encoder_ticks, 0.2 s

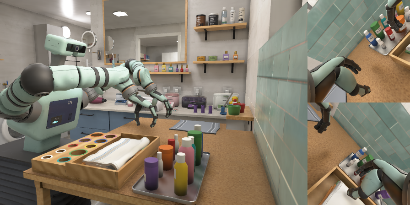R joints 118 54 -81 101 -137 95 -130, 595 -73 120, 2 0 -100, 100 -4 2, 46, tips 13 10 104, 18 69 105, 3 69 105. L joints 134 59 -106 102 100 -68 92, 603 103 120, 3 -1 -100, -100 6 -3, 46, tips 12 -10 105, 18 -68 105, 4 -69 105. Torso joints 145. Base. Camera 886 -804 307, -33 93 -14, 94 33 0
3386,2658,1127,3193,489,3128,567,46,13,10,104,18,69,105,3,69,105,3570,2719,845,3211,3191,1269,3096,46,12,-10,105,18,-68,105,4,-69,105,145,0,0,2048

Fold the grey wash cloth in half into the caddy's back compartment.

3403,2566,1119,3106,493,3137,575,46,13,10,104,18,69,105,3,69,105,3543,2779,851,3196,3206,1281,3007,46,13,-10,105,18,-69,105,4,-68,105,145,0,0,2048
